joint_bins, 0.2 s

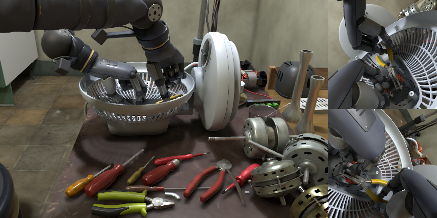R joints 86 5 -95 46 97 -55 -49, 696 7 89, 26 -26 -93, 16 96 -22, 0, tips 15 36 124, 16 57 126, 7 45 63, -10 43 56, -22 42 51. L joints 75 25 -100 100 -164 76 -84, 610 58 49, 32 3 -95, -94 -6 -32, 5, tips 15 -38 122, 24 -57 124, 6 -59 124, -10 -41 61, -21 -41 55. Torso joints 350. Camera 666 -646 396, 3 89 -45, 100 -2 2

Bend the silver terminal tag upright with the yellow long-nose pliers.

127 129 130 127 129 129 124 1 128 128 128 128 128 128 128 128 128 128 128 128 128 128 128 128 128 128 128 128 128 128 8 128 128 128 128 128 128 128 128 128 128 128 128 128 128 128 128
